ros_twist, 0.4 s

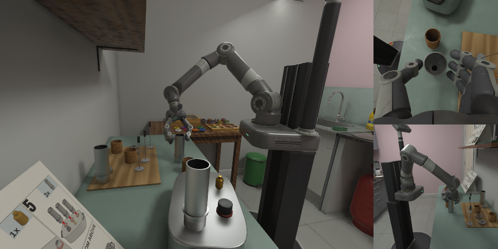R 498 32 134, -21 58 -79, 94 33 0, 62, tips 0 -44 176, 30 42 178, 0 42 178, -30 42 178. Base. Camera 446 896 419, 2 -97 -24, -100 -3 4

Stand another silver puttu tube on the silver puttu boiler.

twist: {linear: {x: 0.001, y: 0.000, z: -0.013}, angular: {x: 0.00, y: 0.00, z: 0.00}}
gripper: {position: 0.063}
thumb: {thumb_x: 0.000, thumb_y: 0.000, thumb_z: 0.000}
index: {index_x: 0.000, index_y: 0.000, index_z: 0.000}
middle: {middle_x: 0.000, middle_y: 0.000, middle_z: 0.000}
ring: {ring_x: 0.000, ring_y: 0.000, ring_z: 0.000}
cmd_vel: {linear: {x: 0.000, y: 0.000}, angular: {z: 0.000}}
